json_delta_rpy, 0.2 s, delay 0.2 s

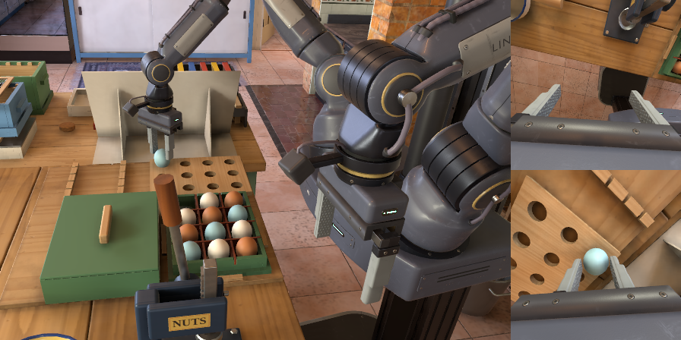R 442 -403 64, 0 0 -100, 60 -80 0, 44. L 327 301 269, 0 0 -100, 0 -100 0, 110. Base. Camera 593 659 631, -32 -81 -50, -94 33 6

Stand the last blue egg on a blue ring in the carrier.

{"right": {"position": {"x": -0.1, "y": 0.5, "z": 9.0}, "grip": 0.34}}
